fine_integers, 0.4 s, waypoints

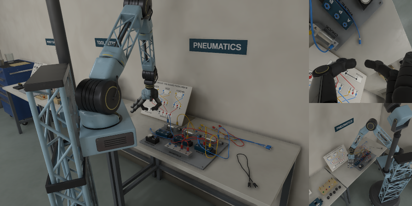R 391 567 162, -2 18 -98, -97 21 6, 21, tips 0 -23 158, 30 123 158, 0 21 160, -30 123 158. Camera 58 -880 795, 23 90 -37, 96 -27 -6
39059,56714,16175,-18938,23695,2358,2054,0,-2303,15788,3034,12343,15820,0,2081,16004,-3034,12339,15824

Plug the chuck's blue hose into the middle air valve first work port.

38344,56178,4278,-17823,20923,5904,2083,0,-2326,15790,3034,12484,15726,0,2064,16013,-3034,12507,15706
